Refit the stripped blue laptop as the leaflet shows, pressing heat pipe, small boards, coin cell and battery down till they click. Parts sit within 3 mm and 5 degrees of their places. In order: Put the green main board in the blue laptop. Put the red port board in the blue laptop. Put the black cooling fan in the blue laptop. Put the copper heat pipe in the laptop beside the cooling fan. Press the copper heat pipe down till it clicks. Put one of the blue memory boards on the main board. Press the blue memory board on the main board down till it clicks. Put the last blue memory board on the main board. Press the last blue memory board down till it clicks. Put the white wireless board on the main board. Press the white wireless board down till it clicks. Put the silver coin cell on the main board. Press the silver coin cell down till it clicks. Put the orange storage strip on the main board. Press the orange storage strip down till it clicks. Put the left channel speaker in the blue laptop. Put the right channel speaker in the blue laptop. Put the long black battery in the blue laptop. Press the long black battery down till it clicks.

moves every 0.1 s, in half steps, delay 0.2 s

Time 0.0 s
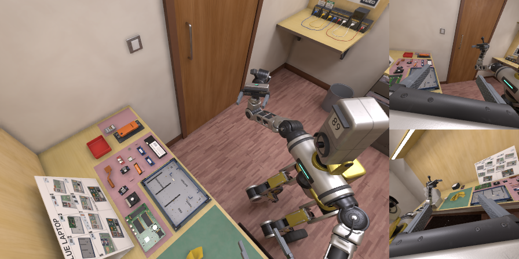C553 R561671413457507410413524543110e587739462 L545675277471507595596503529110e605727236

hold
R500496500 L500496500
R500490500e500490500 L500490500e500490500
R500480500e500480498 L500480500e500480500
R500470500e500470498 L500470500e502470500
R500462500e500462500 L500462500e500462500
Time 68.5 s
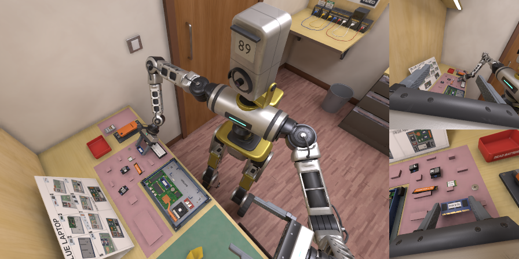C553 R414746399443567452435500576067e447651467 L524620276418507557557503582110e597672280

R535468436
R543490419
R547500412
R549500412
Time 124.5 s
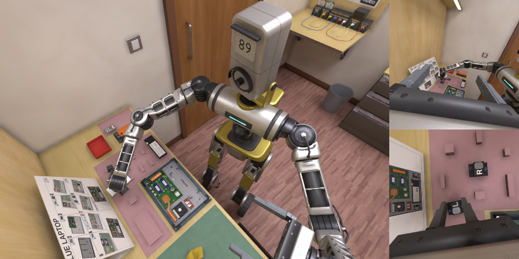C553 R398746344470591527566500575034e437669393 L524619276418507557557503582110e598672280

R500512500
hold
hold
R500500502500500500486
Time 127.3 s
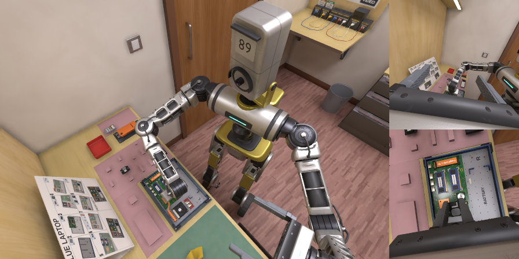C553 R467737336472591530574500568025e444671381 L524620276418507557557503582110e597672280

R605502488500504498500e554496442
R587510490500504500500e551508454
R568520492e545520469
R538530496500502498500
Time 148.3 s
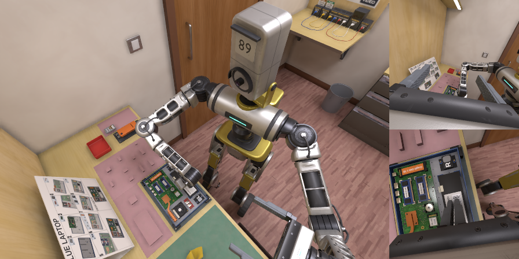C553 R479745353474591531576500564005e443672383 L524620276418507557557503582110e597672280

R500516500
R500522500
R500526500
R500526500
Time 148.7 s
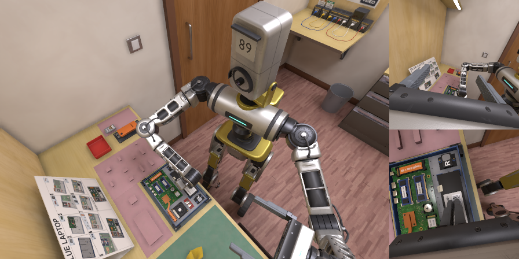C553 R479746353473591531576500564005e444673382 L525619276418507557557504582110e597672280

hold
hold
R500506500
R500482498
R503446494500496500500
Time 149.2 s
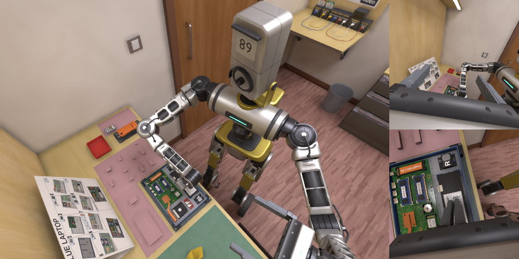C553 R479747353473591532576500564005e444674382 L525619276418507557557504582110e598672281

R510416485502492504540e501442470
R520418466509484509540e526420431
R526430449514478517540e554412407
R530438440516476518540e576412405
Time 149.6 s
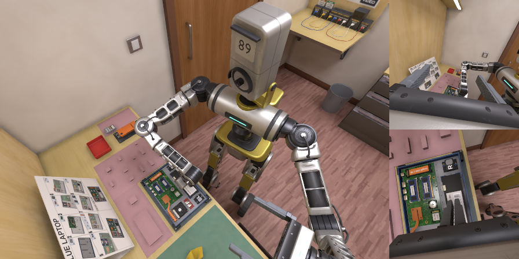C553 R480736351471591531574500567013e443667380 L524619276418507557557503582110e597672280

R532438442514476519540e585412418 Le498500500
R530440444514476517527e585422436
R526446449514478515500e581446451
R520460460509482511500e563458469
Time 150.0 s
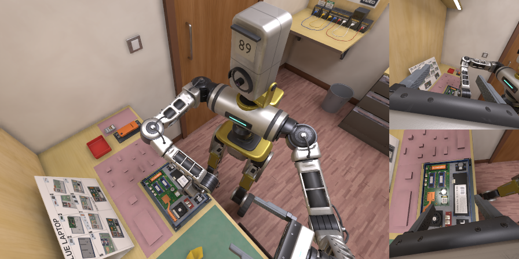C553 R486722339454582534561501579093e458648360 L524619276418507557557503582110e597672280

R515474472505488508500e548466481
R506486485502494504500e527478491
R502496496e510492497
Re500500500
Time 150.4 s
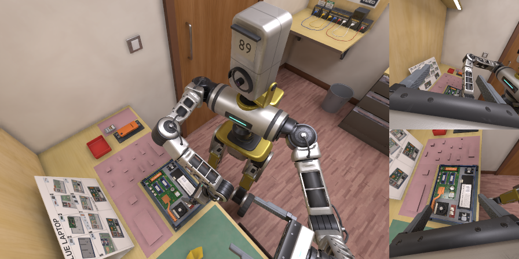C553 R490712330443575533550500587110e472638352 L524620276418507557557503582110e597672280

hold
hold
hold
hold
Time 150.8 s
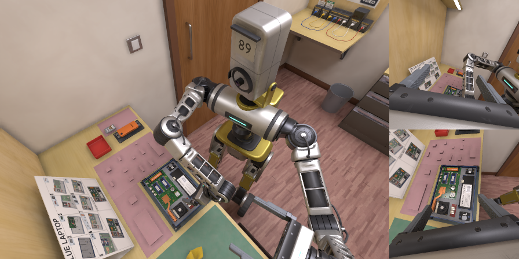C553 R491712329442575533549500587110e474637352 L524620276418507557557503582110e597672280

hold
hold
hold
hold
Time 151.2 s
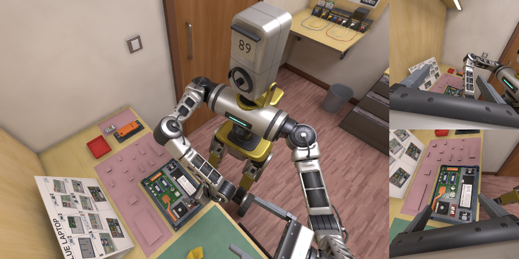C553 R491712329442575533549500587110e474637352 L524619276418507557557503582110e597672280

done
